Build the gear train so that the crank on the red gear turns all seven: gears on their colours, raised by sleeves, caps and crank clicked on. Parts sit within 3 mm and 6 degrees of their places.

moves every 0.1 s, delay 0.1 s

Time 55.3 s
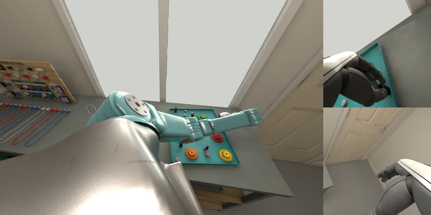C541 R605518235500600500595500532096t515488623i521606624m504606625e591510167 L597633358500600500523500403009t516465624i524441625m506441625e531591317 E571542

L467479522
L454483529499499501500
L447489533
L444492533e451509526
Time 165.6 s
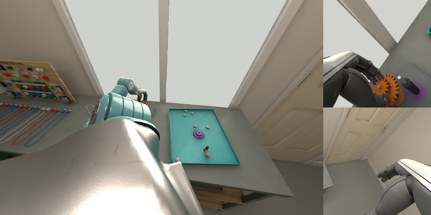C542 R605518235500600500595500532096t515488623i521606624m504606625e591510167 L468624406500600500455500411031t515476624i524431625m506429625e435590318 E571542

hold
hold
hold
L500502499
hold
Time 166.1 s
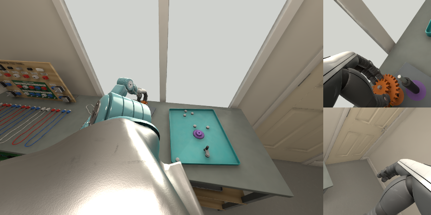C541 R605518235500600500595500532096t515488623i521606624m504606625e591510167 L468624406500600500454500411031t516476624i524431625m506429625e435590318 E571542

hold
hold
Lt501493499i499504499m500504499
L501500499t500499500i500500501m500501500
Lt500501500i500499500m500499500
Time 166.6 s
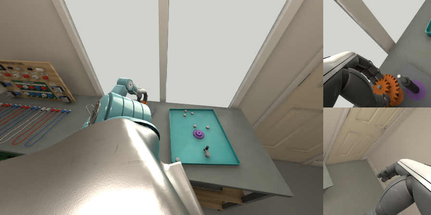C541 R605518235500600500595500532096t515488623i521606624m504606625e591510167 L468624406500600500454500411032t515476624i524431625m506429625e435590318 E571542

L500499499t500501500i500498500m500499500
Lt500502500m500498500
Lt500503500i500497500m500498500
Lt500506500i500493500m500495500
